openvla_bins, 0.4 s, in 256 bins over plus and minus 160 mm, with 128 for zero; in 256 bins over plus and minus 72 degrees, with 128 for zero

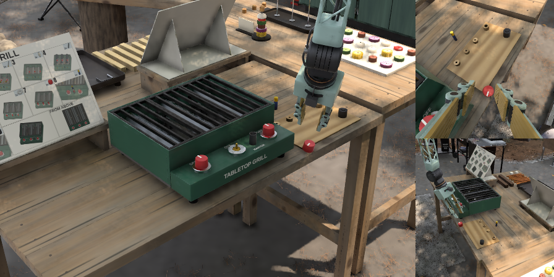R 321 -57 1880, 5 48 88, 91 35 -24, 50. Base. Camera 1043, -2 -86 -51

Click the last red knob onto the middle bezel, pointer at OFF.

139 143 144 130 130 132 72 128 128 128
